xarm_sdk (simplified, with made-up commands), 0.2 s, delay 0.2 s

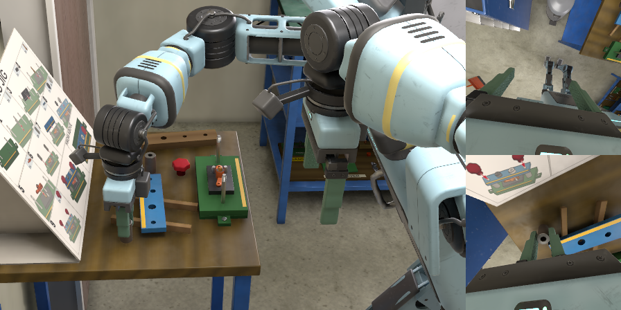R 556 -63 34, 0 0 -100, -17 -99 0, 22. L 285 230 335, 0 0 -100, 0 -100 0, 110. Base. Camera 486 960 876, -10 -83 -56, -100 9 5
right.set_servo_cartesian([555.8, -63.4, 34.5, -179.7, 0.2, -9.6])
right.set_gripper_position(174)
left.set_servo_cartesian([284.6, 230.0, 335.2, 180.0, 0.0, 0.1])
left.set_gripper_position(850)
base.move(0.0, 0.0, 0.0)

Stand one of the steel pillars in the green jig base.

right.set_servo_cartesian([553.5, -64.3, 51.4, -179.8, 0.1, -9.6])
right.set_gripper_position(0)
left.set_servo_cartesian([284.6, 230.1, 335.2, 180.0, -0.1, 0.1])
